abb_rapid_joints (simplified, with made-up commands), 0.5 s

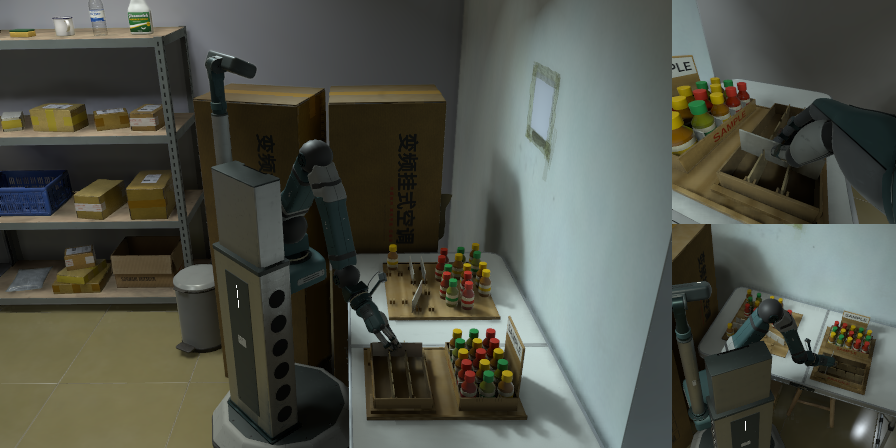R joints 98 26 135 -38 47, 21 -524 79, 37 -50 -78, -69 -71 13, 0, tips 16 41 124, 22 54 125, 5 53 125. Torso joints 468. Base. Camera -995 -1455 1063, 60 69 -41, 75 -66 -2
MoveAbsJ [98.1,26.0,134.6,-37.5,47.2], v10, fine, tool0;
g_MoveTo 0.0;
Set_thumb [16.4,40.6,123.6];
Set_index [21.7,53.9,125.1];
Set_middle [4.5,52.6,124.5];
Set_torso [467.9];
Set_base [0.0,0.0,0.0];

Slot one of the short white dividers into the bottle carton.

MoveAbsJ [98.1,28.5,134.2,-39.5,46.6], v30, fine, tool0;
Set_thumb [17.4,53.1,119.5];
Set_index [20.7,45.8,121.8];
Set_middle [4.8,47.2,122.4];
Set_base [-0.4,0.0,0.0];
